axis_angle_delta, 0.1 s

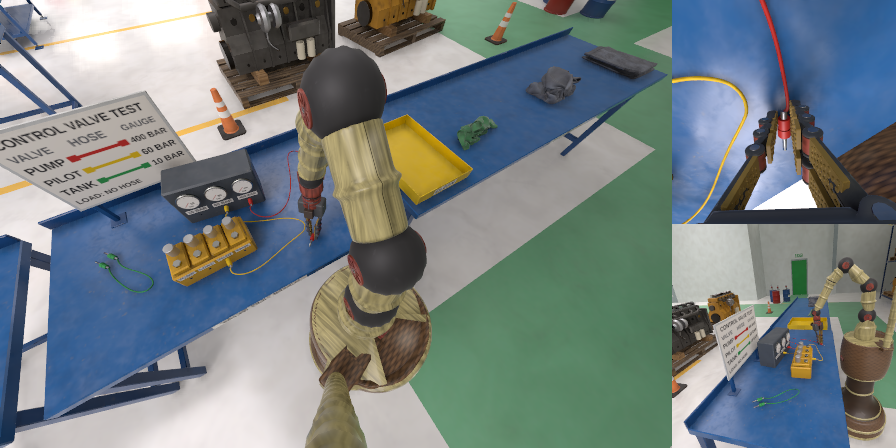R 370 -113 24, -10 17 -98, -88 -47 1, 15. Base. Camera 20 140 823, 33 -37 -87, -74 -67 0

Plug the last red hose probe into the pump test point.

position: 0.0 0.0 1.7; rotation: 0.60 -0.51 0.62 0.2; gripper: 0.0
base: 0.0 0.0 0.0
